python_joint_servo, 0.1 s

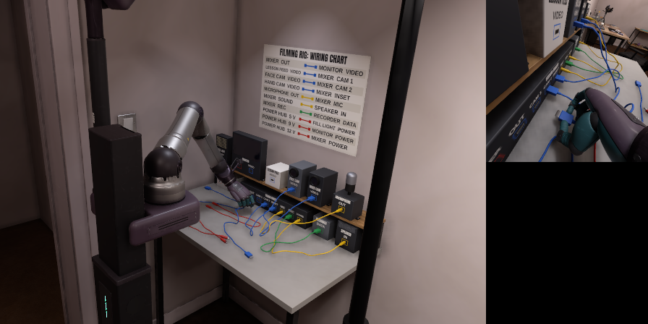R joints -39 75 -14 70 -38 48 162, 624 171 25, 39 3 -92, -1 -100 -3, 6, tips 21 32 107, 18 62 108, 6 45 63, -10 42 56, -21 39 54. Torso joints 785. Base. Camera -591 -1021 858, 66 67 -34, 72 -69 5
arm.servo_j([-0.680, 1.308, -0.244, 1.216, -0.663, 0.835, 2.833])
arm.gripper.move(0.006)
arm.move_thumb(0.021, 0.032, 0.107)
arm.move_index(0.018, 0.062, 0.108)
arm.move_middle(0.006, 0.045, 0.063)
arm.move_ring(-0.010, 0.042, 0.056)
arm.move_little(-0.021, 0.039, 0.054)
torso.move(0.785)
base.move(0.000, 0.000, 0.000)

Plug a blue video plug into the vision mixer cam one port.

arm.servo_j([-0.662, 1.337, -0.246, 1.165, -0.654, 0.837, 2.812])
arm.gripper.move(0.000)
arm.move_thumb(0.021, 0.058, 0.088)
arm.move_index(0.024, 0.034, 0.088)
arm.move_little(-0.020, 0.038, 0.054)
